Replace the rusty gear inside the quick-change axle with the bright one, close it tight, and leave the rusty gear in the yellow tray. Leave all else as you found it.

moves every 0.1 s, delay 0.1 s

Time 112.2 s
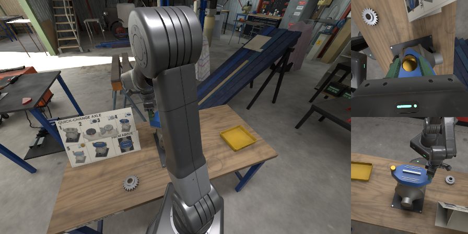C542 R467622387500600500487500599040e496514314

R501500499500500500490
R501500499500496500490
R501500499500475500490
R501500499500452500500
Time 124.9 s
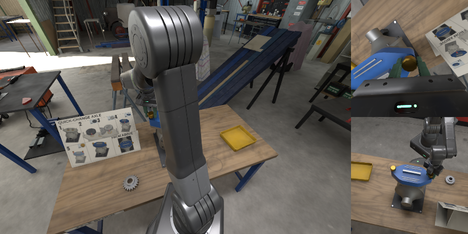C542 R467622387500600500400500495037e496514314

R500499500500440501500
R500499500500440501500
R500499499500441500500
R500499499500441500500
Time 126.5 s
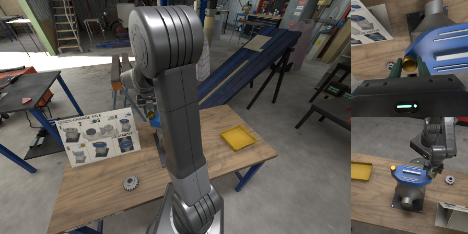C542 R467621387500600500594500533037e496514313

R501493498500498500500
hold
hold
hold
R501484499500506500500
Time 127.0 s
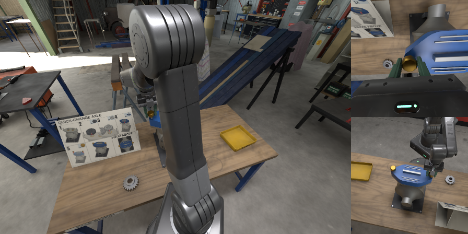C542 R467620387500600500594500535037e497514313

R500470496500513500500
R498466480500521500500
R495473463500527500500
R494488452500532500500
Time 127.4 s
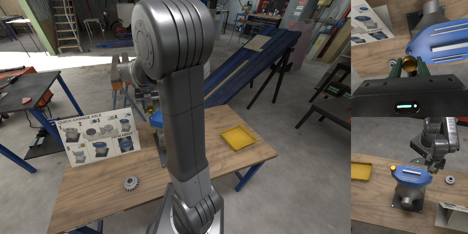C542 R466609381500600500599500512037e502511302

R494507452500535500500
R495526464500536500500
R497539477499536500500
R498545485499536501500
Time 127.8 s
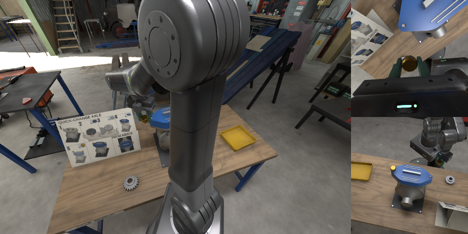C542 R464614364500600501592500461037e504509297

R499545488500536501500
R500544489500536500500
R500543489500536500500
R499543489500536500500
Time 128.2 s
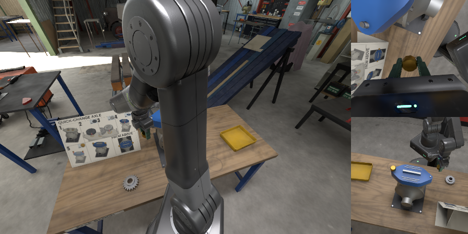C542 R463635359500600500558500419037e496512304

R499544489500535500500
R499545489500535500500
R499546489500536500500
R499548489500536501500
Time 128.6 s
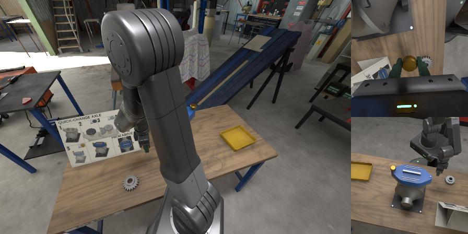C542 R462655354500600500508500400037e482518314

R500550491501536501500
R501553495500535500500
R501555497500533500500
R501550499500527500500
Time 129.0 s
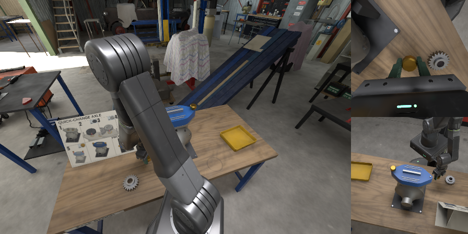C542 R462678352500600500456500410037e464533329

R501540499500520500500
R501528500500511501500
R500519500501503501519
R500509500
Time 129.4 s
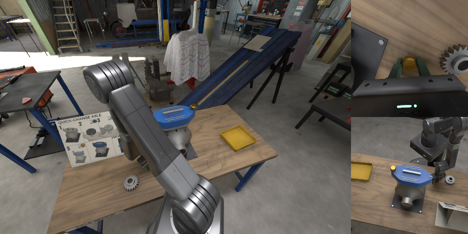C542 R462694351500600500435500424037e454546337

R501502499500500500500
R501499499
hold
hold
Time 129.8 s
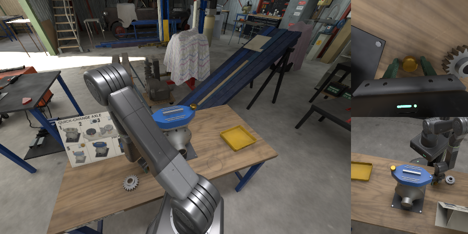C542 R462696351500600500435500424056e453546337

hold
hold
R501485500
R502469500500502500500
R506454500500513500500
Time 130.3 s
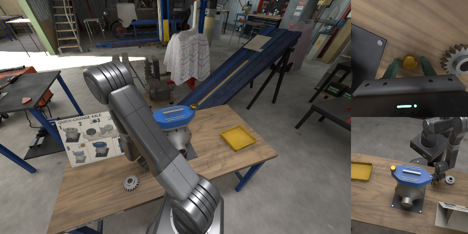C542 R462690351500600500434500425056e458540334

R511446500500526500500
R516444501500534500500
R520447502500537500500
R522452502500538500500
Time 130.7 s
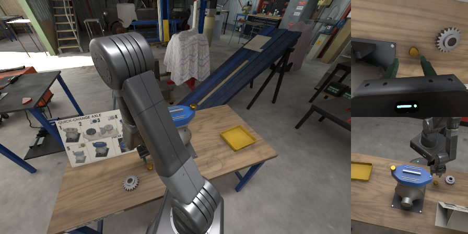C542 R468666352500600500408500462056e479521320

R523456502499538500500
R523458503499538500500
R523460504500538499500
R522462504500537499500
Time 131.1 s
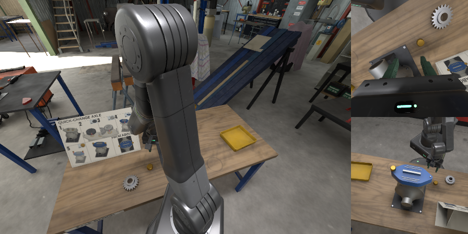C542 R478648353499600500402499518056e497512306

R522463504500537500500
R522464504500537500500
R523465505500537499500
R523467507500538499500
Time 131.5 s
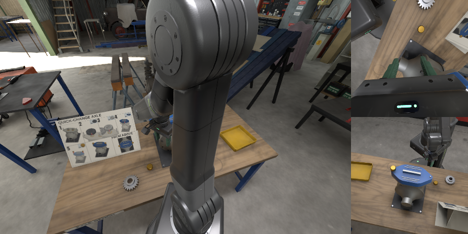C542 R487632355500600500427499568056e510509293

R524468508500538500500
R526470510500537500500
R527472512499537500500
R528474515499537499500
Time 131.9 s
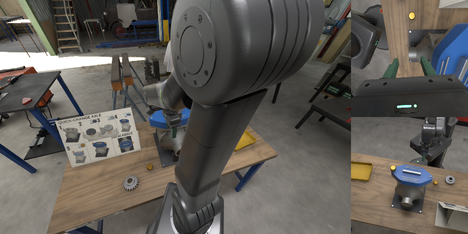C542 R498618360499600500476500597056e515508285

R529476519500537499500
R529480524500537499500
R528484528500537499500
R526489534500537499500
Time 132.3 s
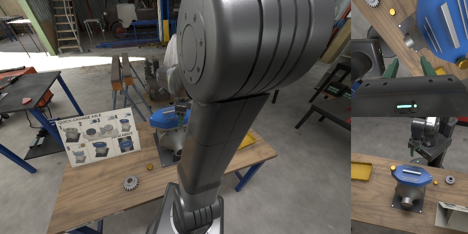C542 R511609370500600500531500595056e515508288

R525494539500537500500
R523499544500537500500
R521501547500537499500
R518503551501536499500
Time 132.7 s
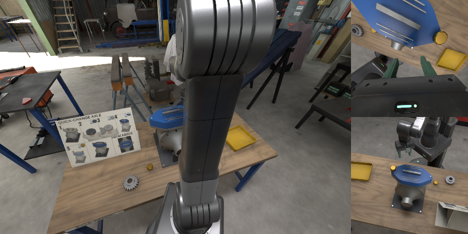C542 R521608388499600499578501563056e513510305

R516505550501533499500
R512510540501525499500
R507513526501516500500
R503509512501508500500
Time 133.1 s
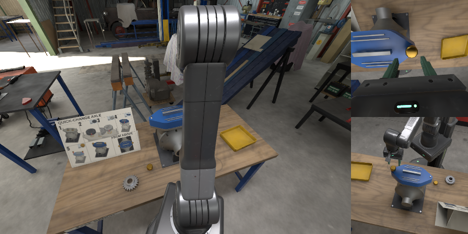C542 R526612406500600500596500529056e514515322

hold
hold
hold
hold
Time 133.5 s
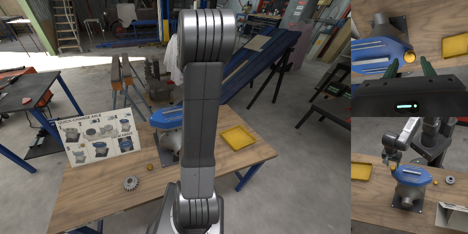C542 R526613407500600500596500527056e514516323

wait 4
R500506499
R499513499
R500517499
R500517498
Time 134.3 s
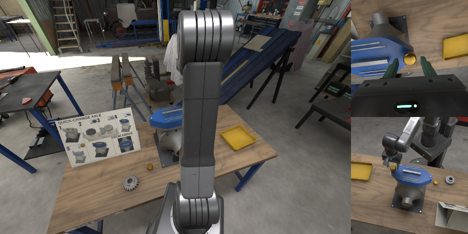C542 R526618407500600500596500527056e514516325

R500514498
R500511499
R500506499
hold
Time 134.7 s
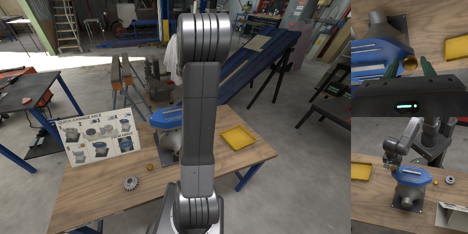C542 R526623407500600500596500527056e514517327

hold
R500499499500500500460
R500499499500500500460
R500499499500500500460
hold
R501499499500500500460
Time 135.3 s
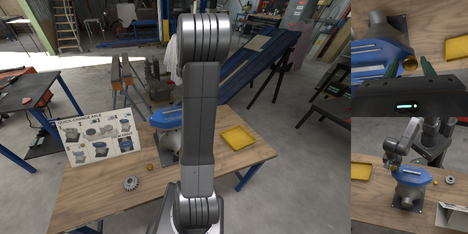C542 R526623407500600500596500527038e514517328

R499499498500500500490
R499499498500500500490
R499499498500500500490
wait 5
R499499499500475500500
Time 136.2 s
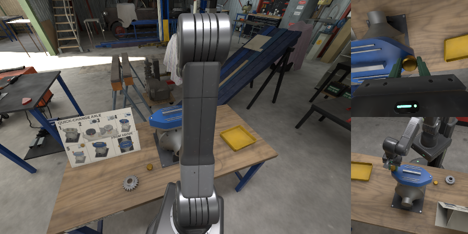C542 R526623407500600500596500527037e513517327

R499499499500450500500
R499499499500441500500
R499499499500440500500
R499499499500440500500
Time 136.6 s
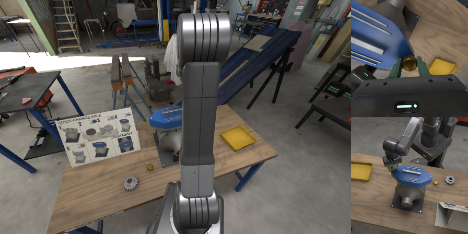C542 R526623407500600500547500588037e513517328

R499499499500440500500
R500499499500440500500
R500499499500440500500
R499499499500441500500
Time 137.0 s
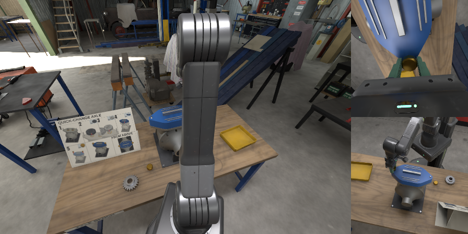C542 R526623407500600500460500591037e514517327

R499499499500441500500
R499499499500440500500
R499499499500440500500
R499499499500441500500
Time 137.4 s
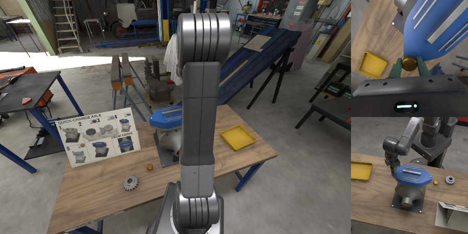C542 R526623407500600500403500526037e513517327

R499499499500441500500
R499499499500440500500
R499499499500440500500
R499499499500441500500
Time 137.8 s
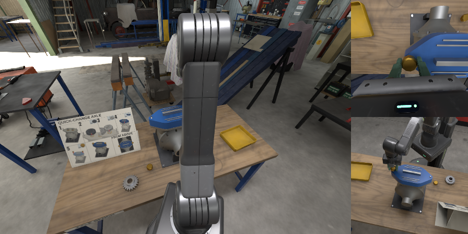C542 R526623407500600500420500440037e513517327

R499499499500441500500
R499499499500441500500
R499499499500440500500
R499499499500440500500
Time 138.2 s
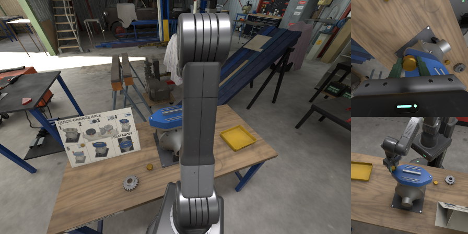C542 R526623407500600500496500400037e513517327

R499499499500441500500
R499499499500441500500
R499499499500440500500
R499499499500440500500
